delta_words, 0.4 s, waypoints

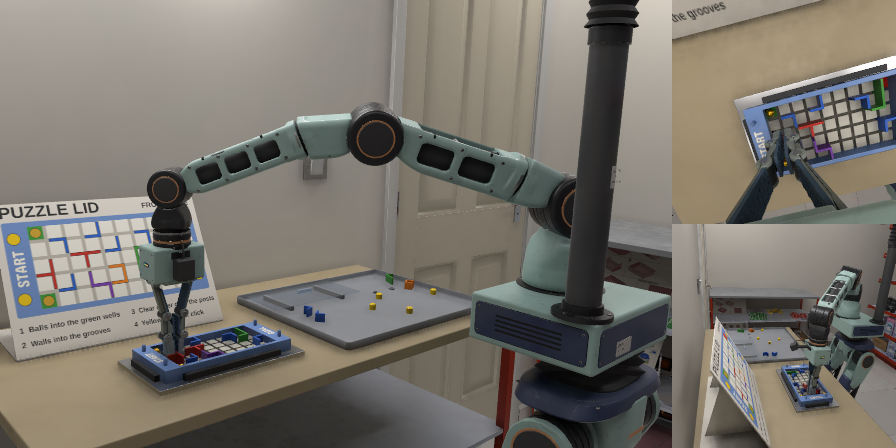R -273 412 1082, 0 100 1, 74 -1 67, 3. Base. Camera 459, 1 17 99, 100 -3 0

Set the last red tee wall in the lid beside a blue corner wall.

R down 6 close 3 B500500500
